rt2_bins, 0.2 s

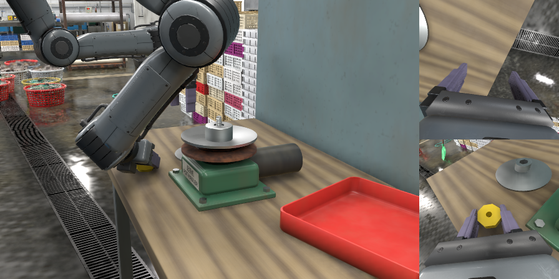R 297 -20 23, 60 60 -53, 70 -71 -1, 47. L 539 240 80, 0 0 -100, 0 100 0, 94. Camera -78 -931 380, 50 81 -30, 85 -52 0

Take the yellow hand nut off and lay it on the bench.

0 128 128 127 128 128 128 40 128 128 128 128 128 128 0
